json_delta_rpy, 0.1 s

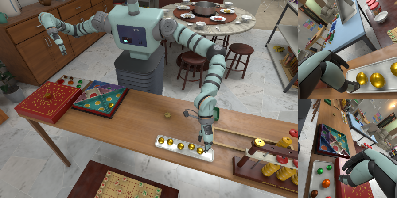R 299 -403 221, -1 0 -100, 63 77 -1, 12, tips 13 27 104, 18 52 105, 3 52 105. L 597 524 64, 0 0 -100, -87 -50 0, 27, tips 13 -12 105, 12 -66 105, 5 -37 62. Base. Camera 1030 419 727, -68 -23 -70, -32 95 -1

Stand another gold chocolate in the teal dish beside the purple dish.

{"left": {"rotation": {"roll": -0.1, "pitch": 0.1, "yaw": 0.2}, "grip": 0.34}}
